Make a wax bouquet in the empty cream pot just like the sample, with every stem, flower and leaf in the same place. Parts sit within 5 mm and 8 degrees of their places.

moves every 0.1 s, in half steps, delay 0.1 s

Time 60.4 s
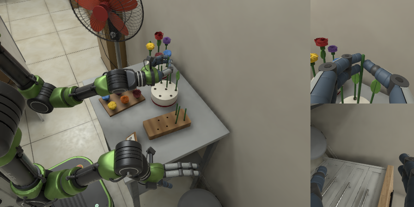C551 R525680315587549507549413504126t500425646i512574647m488574647e411680306 L516649426560506580580499440002t500510645i512491647m488491647e388676397

hold
L497502499499500503500
L497504499
L497504499497500504500
L498504501
L498506501
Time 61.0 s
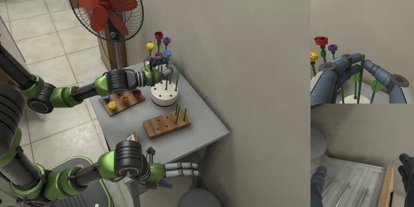C551 R525680315587549507549413504126t500425646i512574647m488574647e411680306 L516650426560507580580500440002t500510645i512491647m488491647e388676397

L498508501
L497510499
L497508499
hold
hold
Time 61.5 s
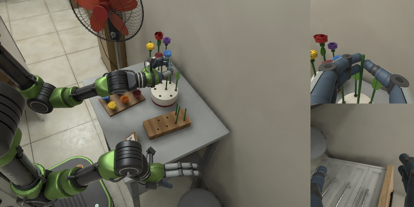C551 R525680315587549507549413504126t500425646i512574647m488574647e411680306 L516652426560508580580500440002t500510645i512491647m488491647e387676397

hold
L497508502
L496518500500498500500t500494498i500507497m500507497
L496530500
L496534500
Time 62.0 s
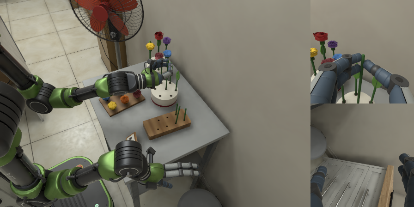C551 R525680315587549507549413504126t500425646i512574647m488574647e411680306 L516654426559508580580500441002t500510645i512492647m488491647e387677397

L498532501
L498526501
L498516501
hold
hold
